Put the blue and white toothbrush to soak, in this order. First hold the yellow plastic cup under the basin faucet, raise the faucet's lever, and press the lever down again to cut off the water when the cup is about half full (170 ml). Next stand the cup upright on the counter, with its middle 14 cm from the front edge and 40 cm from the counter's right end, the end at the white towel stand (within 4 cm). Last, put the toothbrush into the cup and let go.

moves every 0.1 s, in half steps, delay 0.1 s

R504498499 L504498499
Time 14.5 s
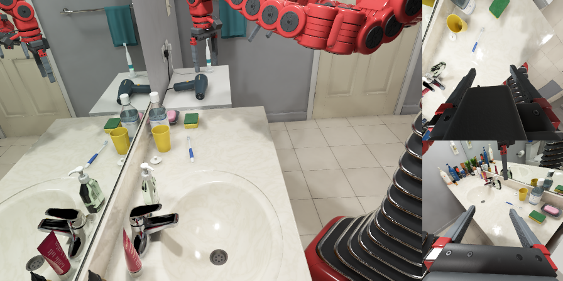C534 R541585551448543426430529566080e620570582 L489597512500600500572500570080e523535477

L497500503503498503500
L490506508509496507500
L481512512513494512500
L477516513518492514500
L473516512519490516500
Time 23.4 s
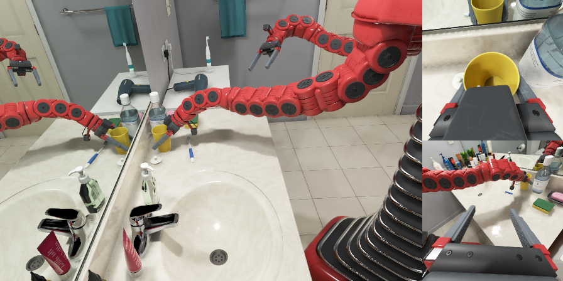C534 R541617551448543426430529565080e620601582 L427673508426567500501500600069e523621486

L544448486
L553450454497500499500
L559460424497498499500
L562474393495496498500
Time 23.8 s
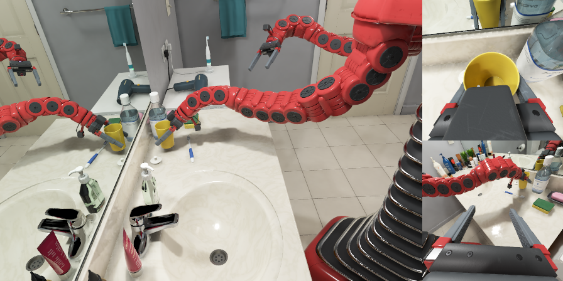C534 R541617551448543426430529565080e620601583 L433667505426567501502500600069e532626486

L565486373494496496500
R502498499e499500503 L567496361493494494500e557526481
L568500359493496492500
L567498355492494495500
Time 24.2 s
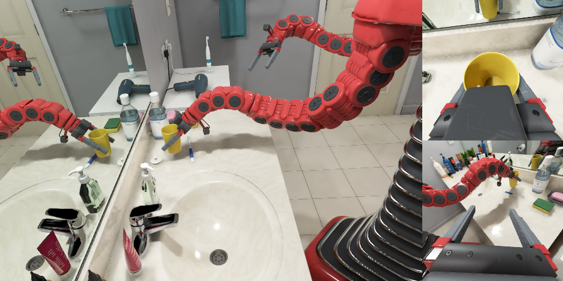C534 R541617551448543426430529565080e620601583 L444665483428569498500503600069e542631484

L566498358492496495500
L568498357492496495500
L566496358493496494500
L566496358493496494500
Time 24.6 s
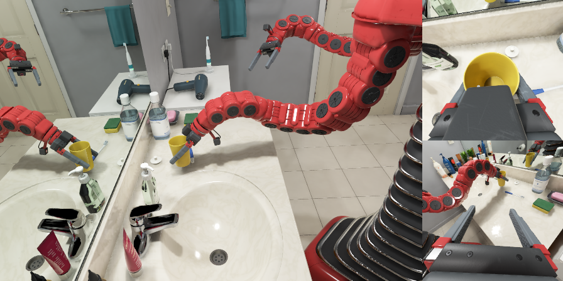C534 R541617551448543426430529565080e620601583 L453665464429570495498506600069e547634478

L567498359493496492500e512512446
L563500361491496493500e508512441
L560506360491496493500e505512434
L551526363489496489500
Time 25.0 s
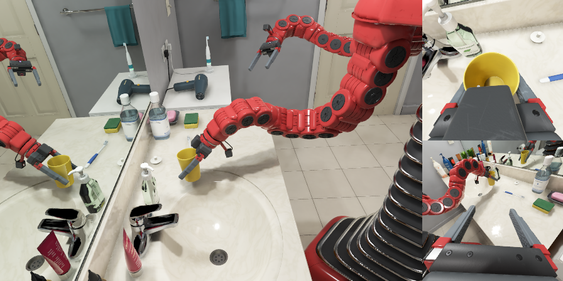C534 R541617551448543426430529565080e620601583 L464666440432573490497510599069e549637469

L543544364488496485500
L535562367485496484500
L531572366485498482500
L530578369485498482500
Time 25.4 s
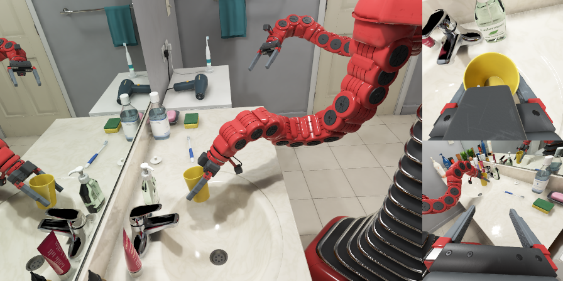C534 R541617551448543426430529565080e620601583 L470674419439577484496517598069e549641456

L528580370484498480500
L525578373484496480500
L520574377485496482500
L503560401488498485500
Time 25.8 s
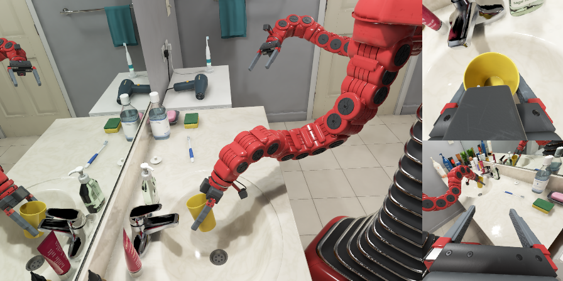C534 R541617551448543426430529566080e620601583 L473686401446581477497525597069e548646442

L482542424489498489500
L456518457
L441504480
L442494494
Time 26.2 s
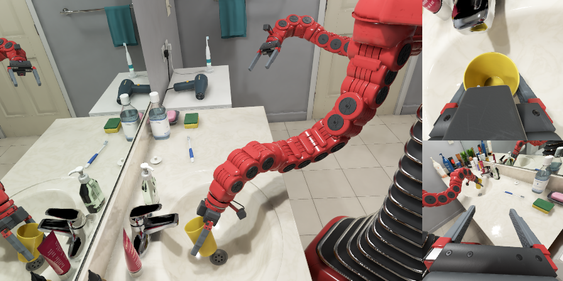C534 R541617551448543426430529566080e620601583 L469693389452583472498530595069e544645433

L453488501
L474492504
L486492503
hold
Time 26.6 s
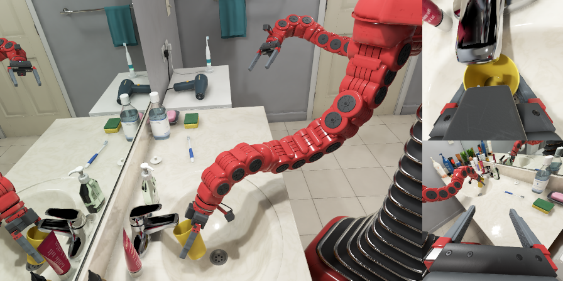C534 R541617551448543426430529565080e620601583 L463693389452583472498531595069e540642431

hold
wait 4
L501494502
hold
hold
